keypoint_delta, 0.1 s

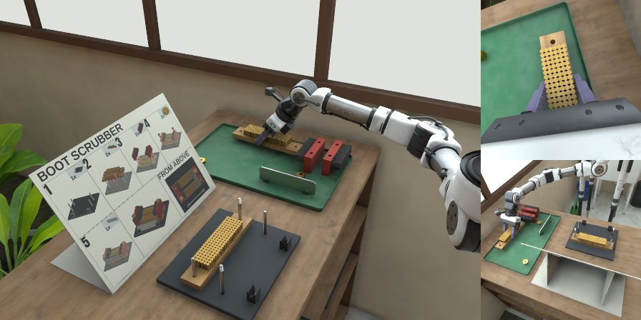R 62 694 1176, -49 82 30, 52 0 85, 49. Base. Camera 729, -1 55 83, 100 2 0

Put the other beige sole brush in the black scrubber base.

R498460490504500509494500492
